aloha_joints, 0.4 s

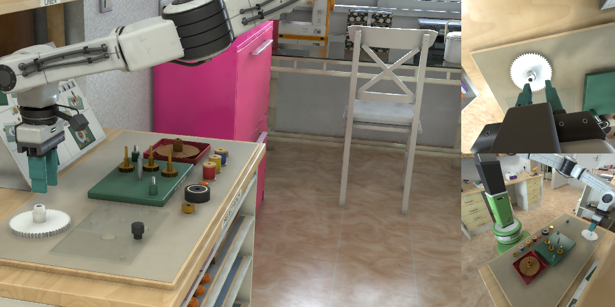R joints -58 73 98 59 -79 -74 -4, 859 229 95, -1 0 -100, 0 -100 0, 29. Torso joints 513. Base. Camera 281 1294 554, 19 -93 -32, -98 -21 3
[-1.008, 1.266, 1.719, 1.025, -1.384, -1.298, -0.062, 0.31, 0.513, 0.000, 0.000, 0.000]

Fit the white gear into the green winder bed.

[-0.983, 1.241, 1.716, 0.915, -1.386, -1.263, 0.018, 0.31, 0.512, 0.000, 0.000, 0.000]
